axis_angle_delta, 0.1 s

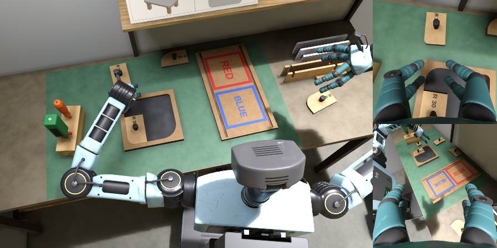R 429 -200 1154, 8 73 -68, 97 -20 -10, 112, tips 19 -66 131, 19 66 131, -19 66 131, -19 -66 131. L 451 458 895, 48 21 -85, 41 -91 1, 40, tips 19 28 131, 19 -28 131, -19 -28 131, -19 28 131. Base. Camera -129 171 1884, 43 3 -90, 7 -100 0

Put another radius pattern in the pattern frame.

right rotation: 0.59 -0.17 0.79 0.1
left position: 3.2 1.6 -0.2; rotation: 0.11 -0.17 0.98 12.2; gripper: 4.0; index: 0.0 0.0 0.0; middle: 0.0 0.0 0.0; ring: 0.0 0.0 0.0
